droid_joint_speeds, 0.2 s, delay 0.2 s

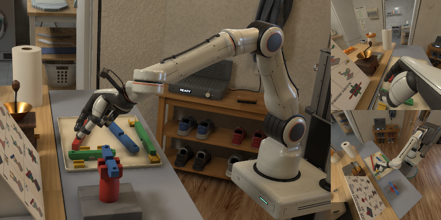R joints -6 20 90 -73 69 123, 767 -96 113, 59 -8 -80, -14 -99 -1, 18, tips 22 39 176, 22 95 178, 9 62 105, -14 57 93, -30 56 84. Torso joints 405. Base. Camera 1127 1222 709, -41 -84 -35, -91 41 7

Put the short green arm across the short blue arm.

[0.00, 0.05, 0.04, -0.03, -0.03, 0.13, 0.87, 0.000, 0.000, 0.000, 0.000, 0.000, 0.000, 0.000, 0.000, 0.000, 0.000, 0.000, 0.000, 0.000, 0.000, 0.000, 0.000, 0.000, 0.000, 0.00]
